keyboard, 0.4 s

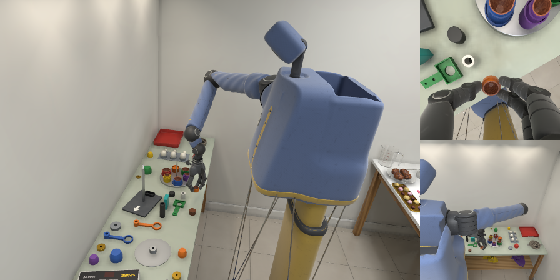R 3 1122 1555, -1 100 0, 67 1 74, 32, tips 0 -27 177, 15 27 178, -15 27 178. Base. Camera 1979, 4 46 89, 100 -8 0

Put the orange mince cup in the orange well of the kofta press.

> a10 r58 w65 q6 x15 thumb 0 2 -1 index 0 -3 0 middle 0 -1 0
